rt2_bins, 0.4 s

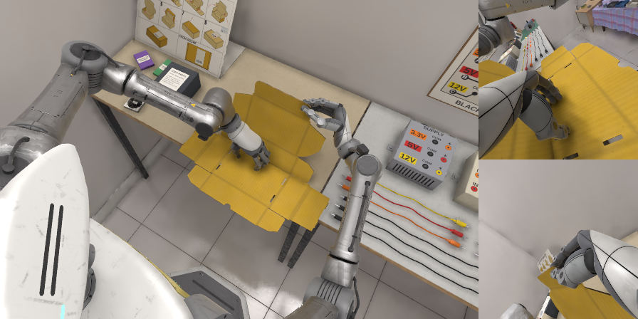R 689 -46 1023, -18 98 10, 98 17 8, 0, tips 18 44 133, 25 58 136, 6 57 135, -11 54 130. L 554 60 819, 1 0 -100, -5 100 -1, 56, tips 13 -15 134, 25 -86 135, 7 -88 135, -11 -88 131. Base. Camera 122 -209 1751, 40 28 -88, 55 -84 -2

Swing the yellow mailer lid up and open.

0 119 128 126 128 74 128 255 128 128 128 128 128 128 128 128 128 128 128 128 128 128 128 128 128 128 155 128 129 127 128 128 128 128 129 128 128 128 128 128 128 128
